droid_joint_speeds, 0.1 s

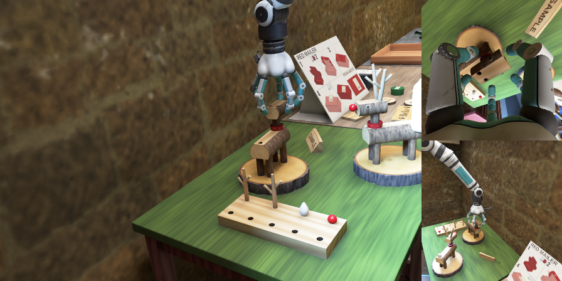R joints 12 35 105 -1 39 164, 578 -108 206, 1 -1 -100, -100 -9 -1, 84, tips 0 -50 147, 51 -16 147, 29 40 146, -29 41 147, -52 -17 146. Torso joints 809. Base. Camera 33 832 544, 61 -70 -36, -78 -61 -13

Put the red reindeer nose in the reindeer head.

[-0.01, -0.04, 0.00, 0.00, 0.04, 0.01, 0.47, 0.000, 0.000, 0.000, 0.000, 0.000, 0.000, 0.000, 0.000, 0.000, 0.000, 0.000, 0.000, 0.000, 0.000, 0.000, 0.091, 0.000, 0.000, 0.00]
